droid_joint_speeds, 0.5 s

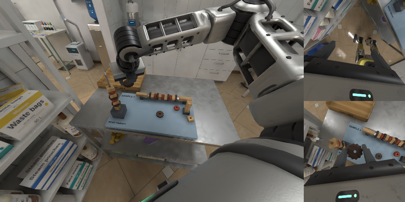R joints 107 35 -104 114 -110 76 83, 492 -104 281, 53 -1 -85, -1 -100 0, 46. L joints -5 125 35 120 133 -93 44, 299 271 421, 0 0 -100, 0 -100 0, 110. Torso joints 451. Head -26 47. Camera 112 -35 544, 62 -30 -73, -44 -90 0

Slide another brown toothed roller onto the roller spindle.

[0.10, -0.43, 0.21, -0.55, 0.27, 0.12, -0.28, 0.68, 0.00, 0.00, 0.00, 0.00, 0.00, 0.00, 0.00, 0.00, 0.000, 0.00, 0.00]
